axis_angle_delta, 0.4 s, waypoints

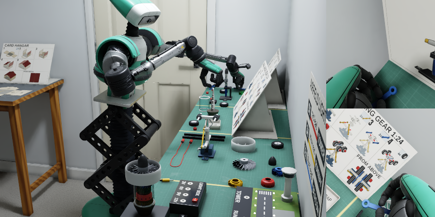R 478 -222 213, -1 1 -100, 97 26 -1, 0, tips 17 36 107, 19 55 108, 6 46 62, -10 43 56, -22 42 51. L 537 602 7, 1 -1 -100, -32 -95 0, 0, tips 17 -35 106, 19 -55 108, 6 -44 64, -10 -41 57, -22 -41 52. Base. Camera 695 -1825 617, -25 92 -29, 97 26 -2

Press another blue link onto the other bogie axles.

right position: 0.1 0.0 0.9; thumb: 0.0 0.5 -0.2; index: 0.1 -0.5 -0.3; middle: 0.0 0.0 0.0; ring: 0.0 -0.1 0.1; little: 0.0 0.0 0.0
left position: -0.5 -3.2 8.9; rotation: 0.00 -0.01 -1.00 7.5; thumb: 0.0 -0.5 -0.2; index: 0.1 0.3 -0.2; middle: 0.0 -0.1 -0.1; ring: 0.0 -0.1 -0.1; little: 0.0 -0.1 -0.1
base: 0.0 0.0 0.0
